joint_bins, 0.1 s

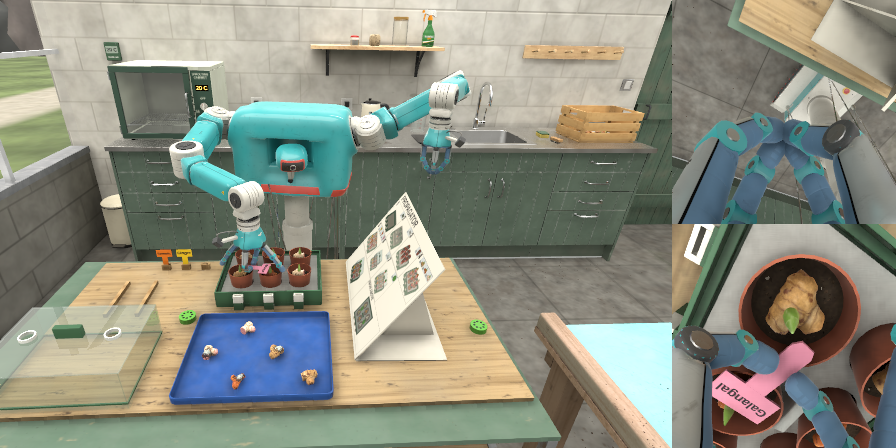R joints 83 15 -76 58 85 -84 -118, 524 -16 94, 1 0 -100, -100 5 -1, 11, tips 0 -14 111, 87 0 116, 0 11 111, -87 0 116. L joints 56 126 -45 122 -58 90 11, 264 480 321, 0 0 -100, 99 -14 0, 0, tips 0 7 122, 8 0 123, 0 -7 123, -8 0 123. Torso joints 536. Base. Camera 1412 316 692, -89 -10 -45, -12 99 2

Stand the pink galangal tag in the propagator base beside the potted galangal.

129 128 129 128 129 126 128 0 128 128 128 128 128 128 128 128 128 128 128 128 128 128 128 128 128 128 128 0 128 128 128 128 128 128 128 128 128 128 128 128 128 128 128 128
